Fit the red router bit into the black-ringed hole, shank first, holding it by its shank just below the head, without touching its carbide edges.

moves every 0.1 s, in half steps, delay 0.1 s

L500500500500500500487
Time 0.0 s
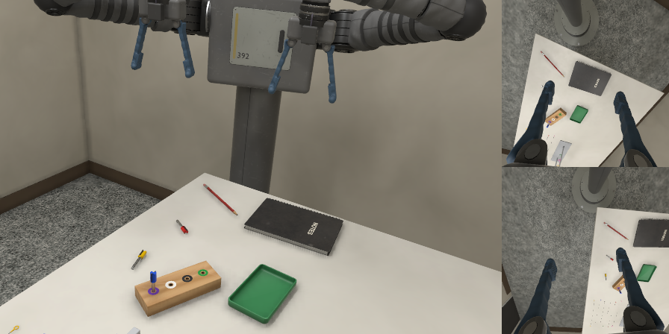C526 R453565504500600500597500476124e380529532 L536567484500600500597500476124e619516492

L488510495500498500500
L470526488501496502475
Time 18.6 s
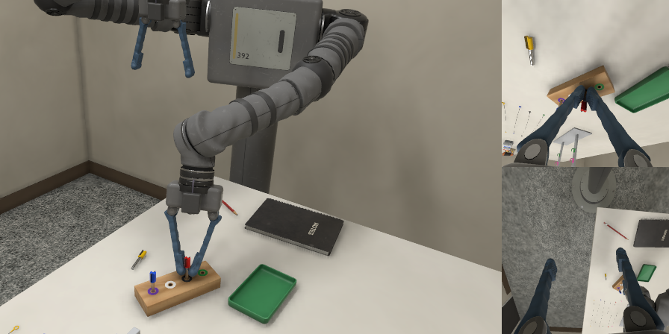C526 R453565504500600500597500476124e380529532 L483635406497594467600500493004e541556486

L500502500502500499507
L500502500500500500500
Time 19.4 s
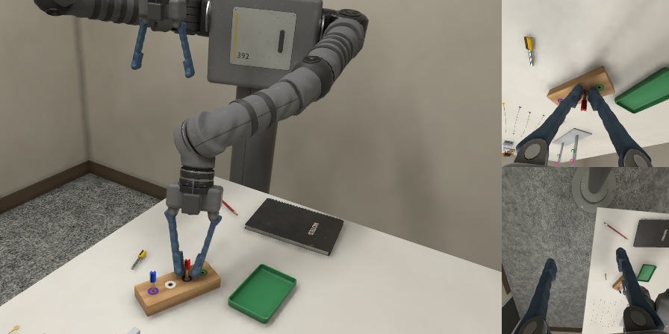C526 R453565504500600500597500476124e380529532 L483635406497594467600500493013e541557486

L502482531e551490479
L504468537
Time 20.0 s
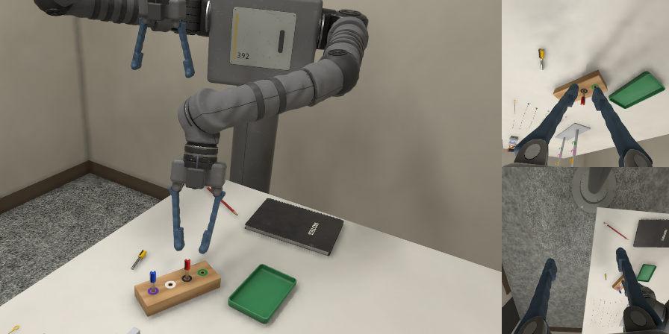C526 R453565504500600500597500476124e380529532 L483625415497594466600500493030e554551481

L502414522
L502432515
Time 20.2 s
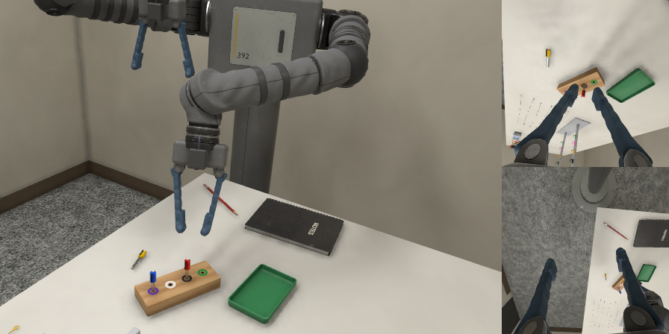C526 R453565504500600500597500476124e380529532 L483617417497594466600501493030e557545480

L500460507
hold
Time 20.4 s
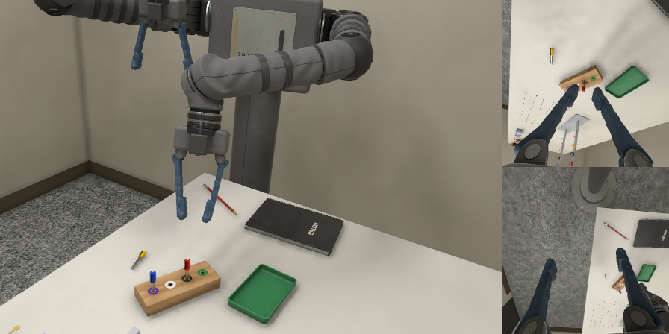C526 R453565504500600500597500476124e380529532 L484610419497594467600500493030e559539479

hold
hold
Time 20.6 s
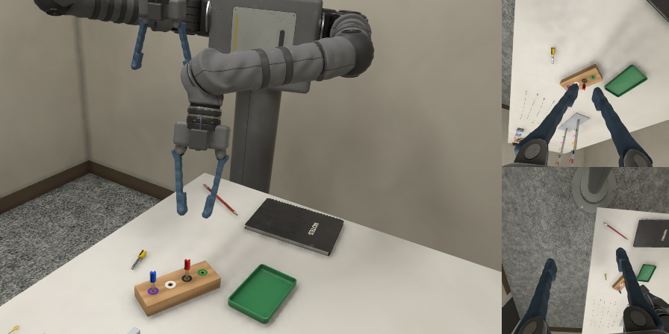C526 R453565504500600500597500476124e380529532 L484610419497594467600500493030e559539479

hold
hold
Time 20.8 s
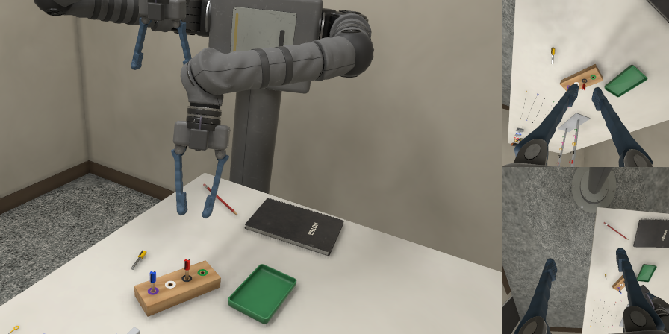C526 R453565504500600500597500476124e380529532 L483610419497594467600500493030e558539479

hold
hold
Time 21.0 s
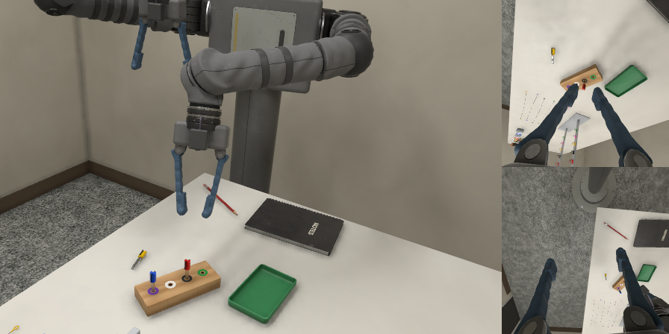C526 R453565504500600500597500476124e380529532 L483610419497594467600500493030e558539479

hold
hold
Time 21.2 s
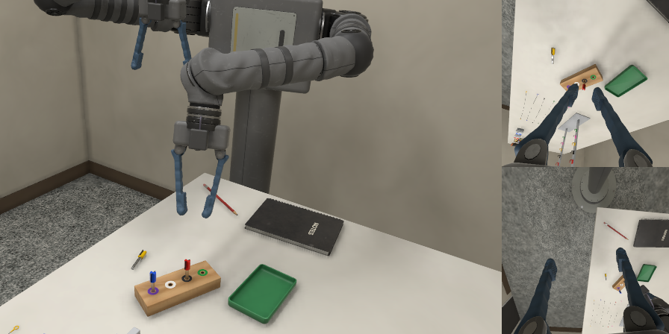C526 R453565504500600500597500476124e380529532 L483610419497594467600500493030e558539479

hold
hold
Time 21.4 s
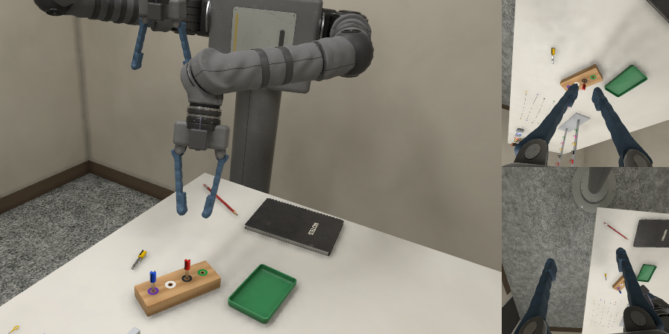C526 R453565504500600500597500476124e380529532 L483610419497594467600500493030e558539479

done
